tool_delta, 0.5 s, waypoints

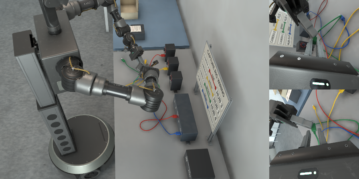R 59 1210 1148, -8 66 74, 79 50 -36, 25. L 60 1212 1185, 45 42 -79, -45 87 20, 13. Base. Camera 2139, 0 78 63, 100 0 0

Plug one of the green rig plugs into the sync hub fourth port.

R500500511500500500475 L500500500500500500487 B500500500
